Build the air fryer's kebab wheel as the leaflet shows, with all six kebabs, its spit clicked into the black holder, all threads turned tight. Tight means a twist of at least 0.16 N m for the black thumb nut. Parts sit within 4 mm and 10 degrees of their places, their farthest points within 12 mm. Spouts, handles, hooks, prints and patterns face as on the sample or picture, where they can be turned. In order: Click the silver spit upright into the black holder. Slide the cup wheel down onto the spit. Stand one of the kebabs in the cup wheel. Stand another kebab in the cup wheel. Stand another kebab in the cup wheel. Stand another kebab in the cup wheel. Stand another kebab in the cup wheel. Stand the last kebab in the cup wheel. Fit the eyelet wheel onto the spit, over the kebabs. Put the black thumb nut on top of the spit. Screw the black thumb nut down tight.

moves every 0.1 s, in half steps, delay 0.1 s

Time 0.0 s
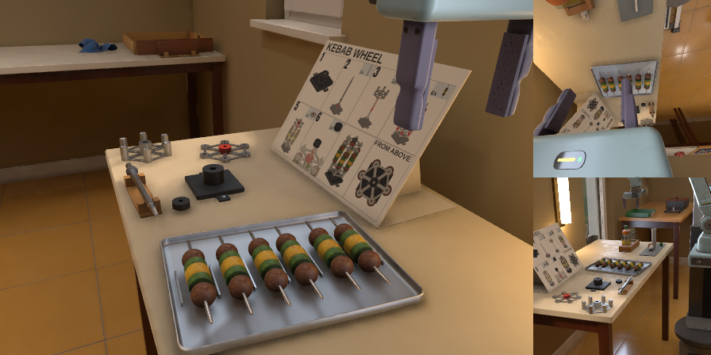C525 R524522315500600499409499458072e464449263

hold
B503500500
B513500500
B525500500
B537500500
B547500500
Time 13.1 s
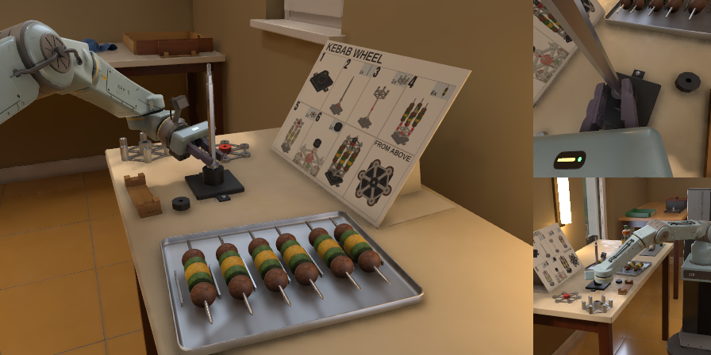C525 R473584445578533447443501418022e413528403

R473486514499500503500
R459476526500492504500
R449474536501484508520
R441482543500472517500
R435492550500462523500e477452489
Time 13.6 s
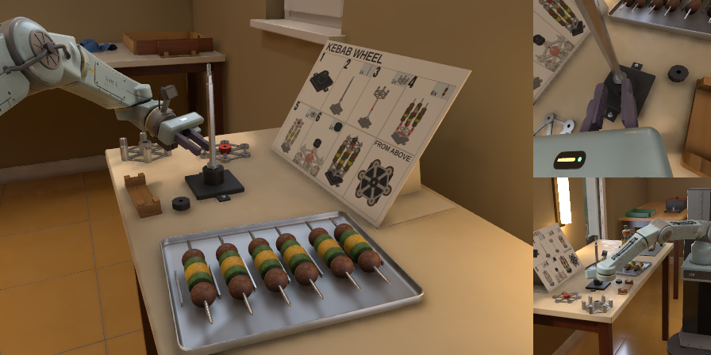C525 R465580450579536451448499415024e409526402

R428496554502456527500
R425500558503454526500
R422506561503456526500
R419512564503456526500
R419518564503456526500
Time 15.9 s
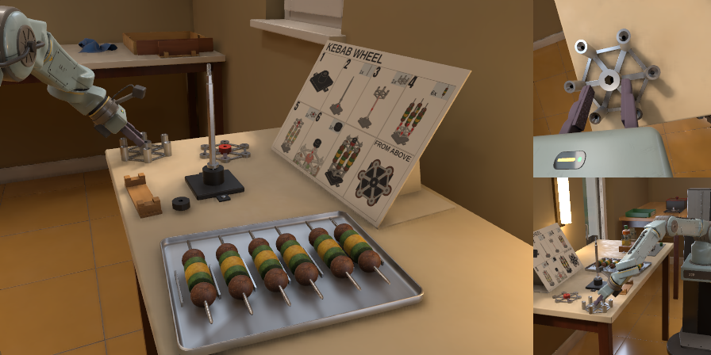C525 R425592488561577521534499406042e403522401

R508510504
R503502501
hold
R500500500500500500460
R498500501500500500460
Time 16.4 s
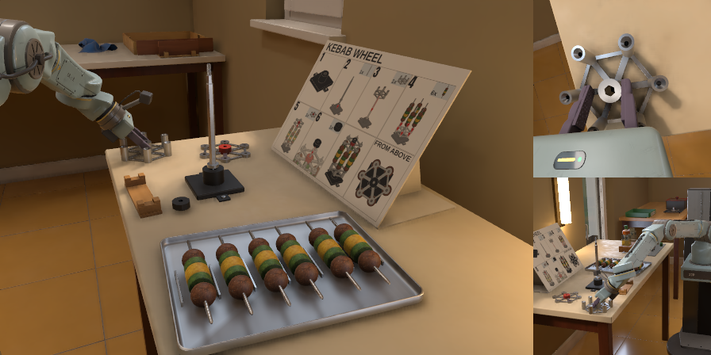C525 R427595489561577521534499406042e404525402

R499500503500500500461
hold
hold
hold
hold
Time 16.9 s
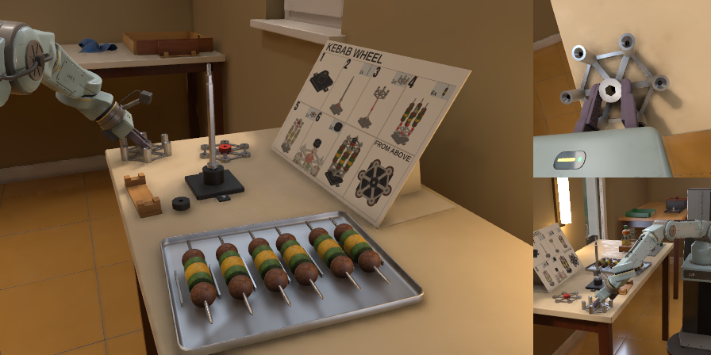C525 R427595489561577521534499406028e404526402

hold
R500482500
R503460497
R512432485e516436486
R520414473502500499500e523410476
R527406464502500499500
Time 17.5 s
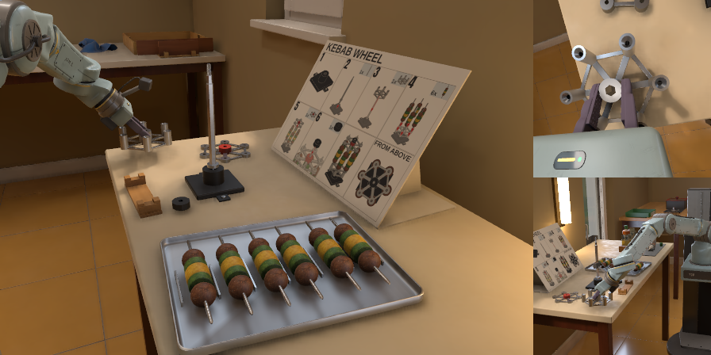C525 R429585487561576521534499406028e405518401

R530408461502498499500
R535408457
R536406454
R536412454500498500500
R540414453
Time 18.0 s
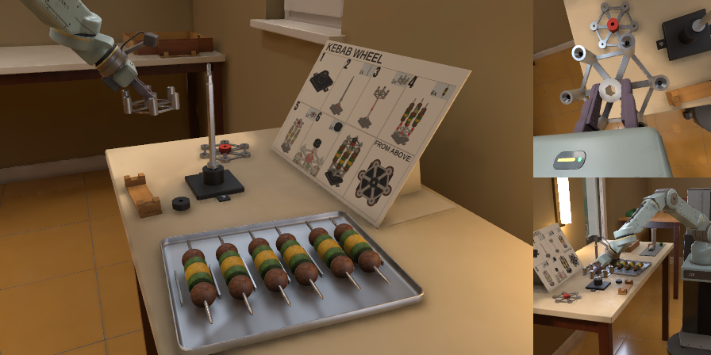C525 R437559476561576523535500406028e412492389

R543414450500498500500
R545416449500498500500
R546422447e529438440
R549428443500498500500
R555438437500496500500
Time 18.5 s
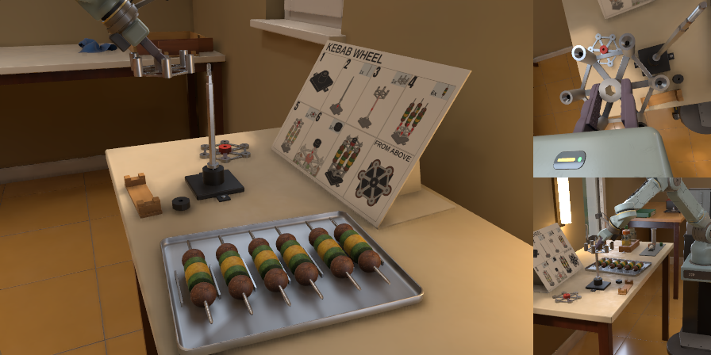C525 R450537462560576525538500407028e419472373

R557448434
R558466432498496501500
R558486432498496501500
R543504448
R526512467498498501500
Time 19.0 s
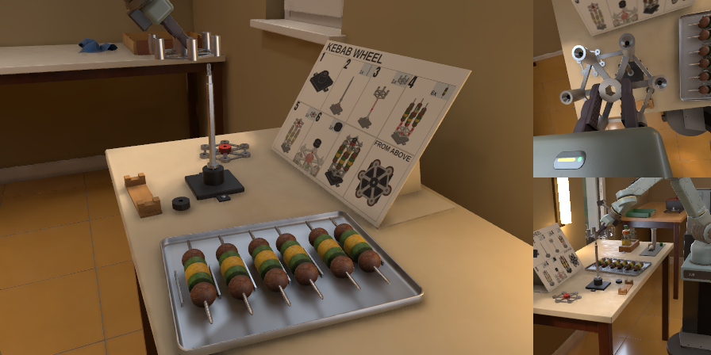C525 R465528444559576526541500409028e425459356

R512508485
hold
R500500500
hold
hold
